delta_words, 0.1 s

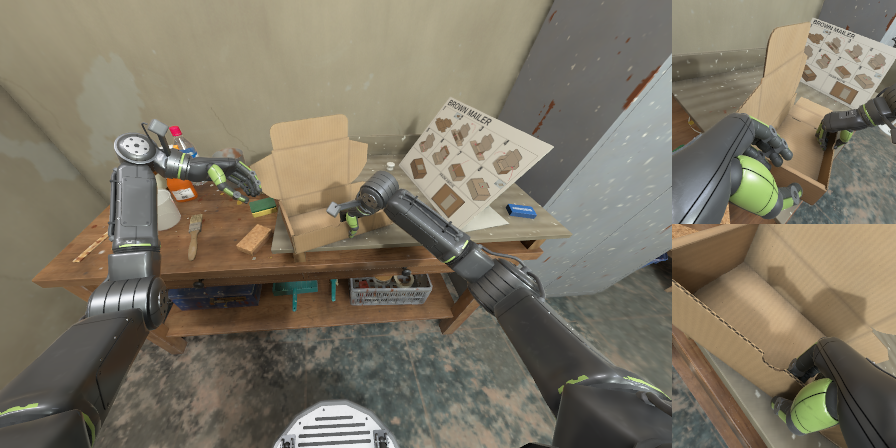R 41 484 462, 5 100 -9, -44 10 89, 0, tips 15 39 122, 20 51 124, 5 51 123, -12 49 121, -27 50 110. L -209 327 445, 69 63 -35, -45 -1 -89, 28, tips 15 -26 124, 21 -68 125, 4 -68 125, -13 -68 121, -28 -70 109. Base. Head -2 44. Camera 582, 0 70 72, 100 0 0

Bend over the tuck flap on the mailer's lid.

R down 18 near 3 tipnear 1t503528486i500484492m500493497r501496498l500500500 L left 7 up 18 away 20 ccw 6 tipright 7t500499499i500500501m500501500r500500500l500500500 B500500500
